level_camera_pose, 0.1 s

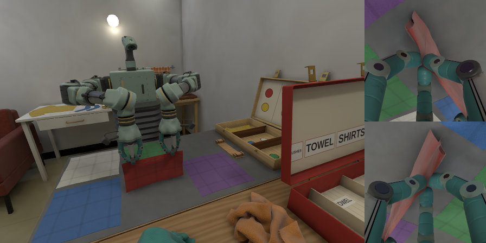R -205 360 560, 3 100 -7, -36 8 93, 6, tips 0 -7 146, 10 7 147, -10 8 147. L -54 358 618, 3 100 -7, 35 -8 -93, 5, tips 0 6 146, 10 -7 147, -10 -7 147. Base. Camera 484, -1 34 94, 100 3 0
R449590390503600493464508593006t500500500i500500500m500500500 L486589405503600493535492407005t500500500i500500500m500500500 B500500500

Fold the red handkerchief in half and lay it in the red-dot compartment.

R448585391503600491464509593002t500504498i500498500m500498500 L486585406503600491535491407001t500497498i500501500m500502500
